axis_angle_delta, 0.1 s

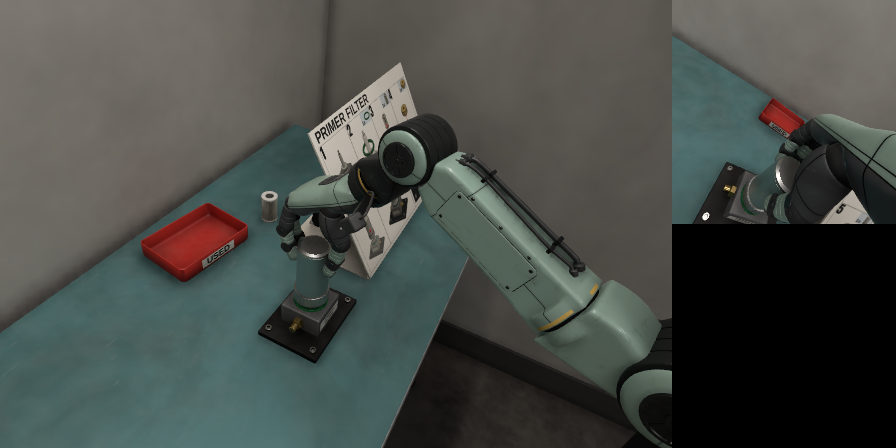R 449 -171 148, -1 0 -100, 91 -41 0, 43, tips 21 25 149, 32 86 150, 7 87 150, -14 50 69. Camera 326 337 636, 14 -77 -63, -96 -25 9

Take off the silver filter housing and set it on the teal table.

position: 0.0 -0.1 0.4; rotation: 0.02 -0.03 1.00 14.0; gripper: 2.8; thumb: 0.2 4.4 -1.5; index: -0.3 -2.2 -0.6; middle: 0.0 -2.2 -0.8; ring: 0.0 0.1 -0.2
